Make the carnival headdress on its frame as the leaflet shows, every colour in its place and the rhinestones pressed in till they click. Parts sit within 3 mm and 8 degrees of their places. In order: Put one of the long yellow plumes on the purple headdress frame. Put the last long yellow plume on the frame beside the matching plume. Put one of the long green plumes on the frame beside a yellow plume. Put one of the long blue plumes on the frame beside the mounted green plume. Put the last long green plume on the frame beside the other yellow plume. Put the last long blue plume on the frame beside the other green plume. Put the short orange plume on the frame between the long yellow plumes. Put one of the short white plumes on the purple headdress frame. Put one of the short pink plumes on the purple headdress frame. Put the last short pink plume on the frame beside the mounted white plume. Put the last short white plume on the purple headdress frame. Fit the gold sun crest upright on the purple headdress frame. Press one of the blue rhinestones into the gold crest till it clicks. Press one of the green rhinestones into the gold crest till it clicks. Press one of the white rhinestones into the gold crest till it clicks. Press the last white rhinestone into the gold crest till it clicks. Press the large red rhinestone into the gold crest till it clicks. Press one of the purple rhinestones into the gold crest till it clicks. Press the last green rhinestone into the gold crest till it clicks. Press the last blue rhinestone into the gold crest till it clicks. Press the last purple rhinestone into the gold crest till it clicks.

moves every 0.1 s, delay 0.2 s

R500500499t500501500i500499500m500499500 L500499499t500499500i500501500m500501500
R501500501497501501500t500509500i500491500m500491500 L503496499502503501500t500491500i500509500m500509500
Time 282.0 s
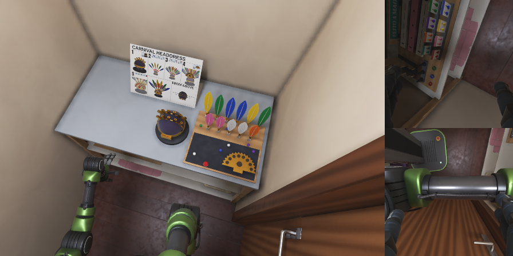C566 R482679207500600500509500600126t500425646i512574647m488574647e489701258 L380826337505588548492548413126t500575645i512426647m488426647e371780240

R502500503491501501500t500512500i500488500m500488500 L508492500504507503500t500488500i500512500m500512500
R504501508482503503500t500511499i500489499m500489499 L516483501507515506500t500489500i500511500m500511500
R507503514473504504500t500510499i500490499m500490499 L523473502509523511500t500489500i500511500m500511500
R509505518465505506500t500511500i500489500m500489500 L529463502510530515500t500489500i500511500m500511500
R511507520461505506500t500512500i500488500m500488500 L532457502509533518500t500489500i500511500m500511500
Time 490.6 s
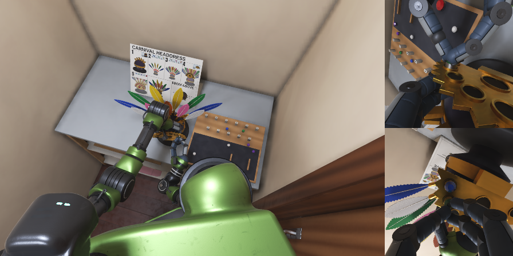C566 R480772357496499600414550497000t500494645i512511647m488502645e521733255 L479772369558582503419558493000t500500640i512500645m488501644e430705289

R502497502497493499500t500531478i500471484m500478486 L498500497t500505502i500499500m500497501
R502497504497493500500t500531478i500470484m500478487 L498500495t500507503i500498501m500496502
R501497505498496500500i500469483m500480488 L499500493t500506502i500498501
R500498506 L499500493t500494497i500507497m500506497
Rt500529479 L499500492t500482489i500518490m500516490
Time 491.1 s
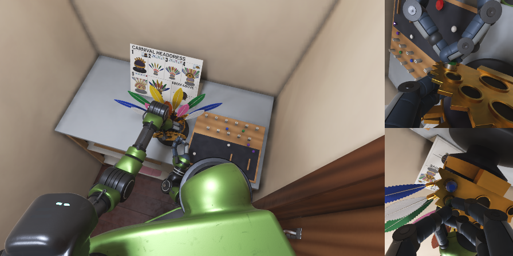C566 R480772358489503599414550489000t500496643i512513648m488498643e524732251 L478772369558582503419558493000t500504642i512497646m488498646e430705288

R499499506 Lt500475482i500524484m500522485
Lt500478484
R499499503 L499500495
R498499501 L499500497t500480486m500520488
R498499500 L499500499i500523486
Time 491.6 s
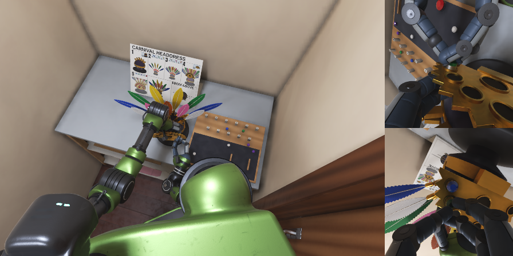C566 R480771358488503599414550488000t500497643i512513648m488498643e524732250 L478772369558582504419558493000t500498639i512499645m488502643e430706288

R499500499 L499500500
L498500500m500520488
hold
R499499499
hold
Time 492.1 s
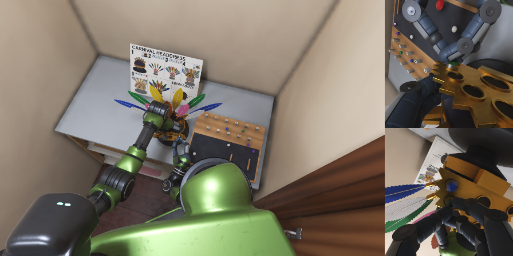C566 R480772358489503599414550489000t500497643i512513648m488498643e524732250 L478772369558582503419558493000t500498639i512501644m488502643e430704289

hold
Rt500526482i500470484m500485490
R498500498t500511492i500483491m500498497 Lt500482488i500519488m500518489
Rt500491500i500500497m500515502 Lt500487492i500514492m500513493
R498500497500501500500t500483502i500507499m500521503 Lt500492496i500510495m500508496
R498500493502504500500t500483503i500510500 Lt500498499i500505498m500504499
R497500489504507500500t500489502i500508501m500511502 Lt500503501i500501500m500499500
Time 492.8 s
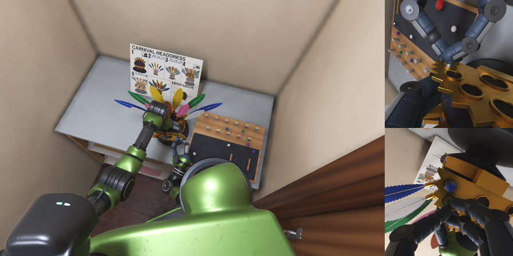C566 R480772358489503599414550489005t500489643i512513645m488509644e524732251 L478772370558582503419558493000t500499640i512501644m488502644e430704289

R496501483505506500500t500496501i500503501 Lt500508503i500496501m500495502
R498501480 Lt500508503i500496502m500495502
R512504484496502501500
R528507492488503502500 Li500497501
R545513502477508503500 Lm500496502
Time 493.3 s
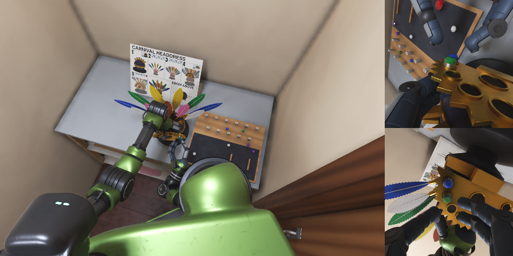C566 R480773352496500600414550497024t500478645i512520647m488520646e525732254 L478772370558582503419558493000t500502641i512498646m488499645e430704289

R554516509469513504500
R554517513464517505500 Lt500507502i500497501
R549516515462518507500 Lm500496501
R545514516462518509500 Lt500507502m500496501
R543512516463518511500
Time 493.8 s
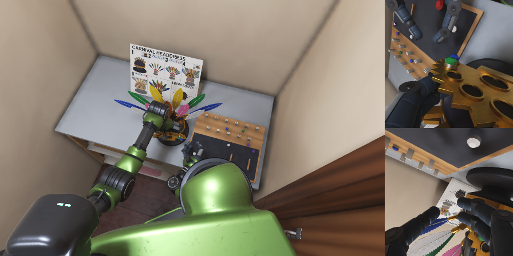C566 R502781355513544589409541493024t500478645i512520647m488520646e526729241 L478772369558582503418558493000t500505641i512498646m488497646e430704289

R544510515464517513500 Lt500496498i500503498m500504498
R546509515464515514500 Lt500482491i500514492m500515492
R550509514463513516500 Lt500472482i500523485m500524485
R553508512463511518500 Lt500477485i500521487m500520487
R555507509465508519500 Lt500486492i500514492m500513492
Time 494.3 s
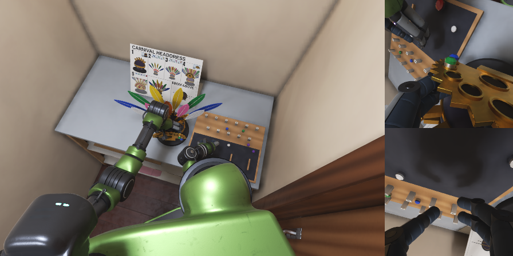C566 R523787362516586548402519499024t500478645i512520647m488520646e509733250 L478772370558582503419558493000t500501639i512501644m488501644e430704289

R555506506469505518500 Lt500493496i500508496m500508496
R550504503475502515500 Lt500498499i500504499m500503499
R542504500480500512500 Lt500504502i500499501m500498501
R525509498 Lt500509504i500495503m500494503
R510514498
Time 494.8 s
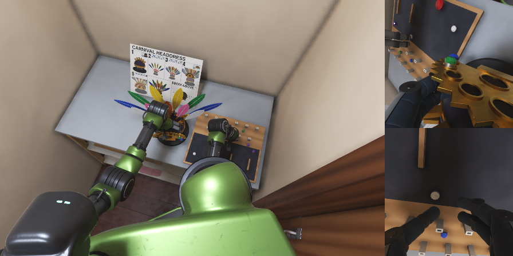C566 R545791364493600505400493503024t500478645i512520647m488520646e510734278 L478772370557582503418558493000t500502639i512500645m488500644e430705289

R501513498 Li500496502
hold
Lt500495498i500503498m500504498
Lt500482491i500514492m500515492
Lt500472482i500524485m500524485
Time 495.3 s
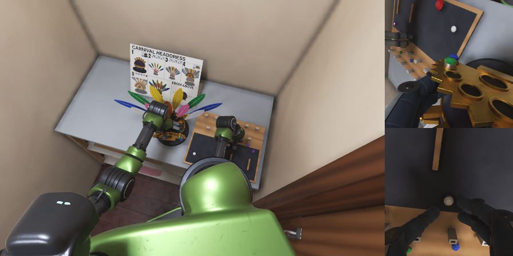C566 R548795363491600500400491503024t500478645i512520647m488520646e511734281 L478772369558582503419558493000t500508642i512496647m488496646e430705289

R499500499t500504500i500495500m500496500 Lt500477485i500520487m500520488
R499504499t500505500i500494500 Lt500487492i500513492m500513493
R498508499t500505500i500494500m500495500 Lt500493496i500508496m500507496
R498508499t500505500i500494499m500495500 Lt500499500i500503499m500503499
R499505499t500505500i500494499m500495500 Lt500504502i500498501m500498501
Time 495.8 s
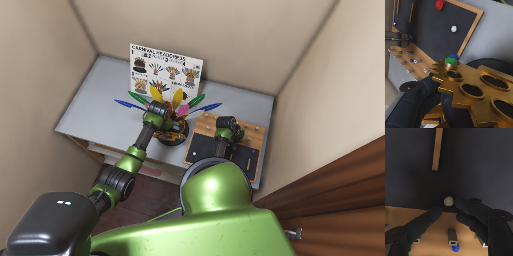C566 R548797363491600500400491503016t500483645i512515647m488516646e511734281 L478772370558582503419558493000t500500639i512501644m488501644e430705289

Rt500505500i500494500m500495500 Lt500509504i500495503m500494503
Rt500505500i500495500m500495500 Li500495502
Rt500505500i500495500m500495500
Rt500505500i500500499m500495500 Lm500498501
Ri500499500m500498500 Lt500489494i500509495m500509495
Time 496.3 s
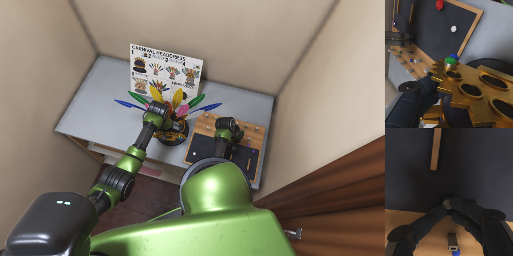C566 R548798364491600500400491503002t500490646i512509647m488509647e511734281 L478772370558582503418558493000t500508642i512496646m488495647e430705289

Rt500504498i500496498m500498499 Lt500476486i500519489m500520489
Rt500505497i500493498m500498498 Lt500472481i500524485m500524485
Rt500506497i500492497m500497498 Lt500482488i500517490m500517490
Lt500490494i500511494m500510494
Rt500506498i500491498m500498500 Lt500496498i500506498m500505498
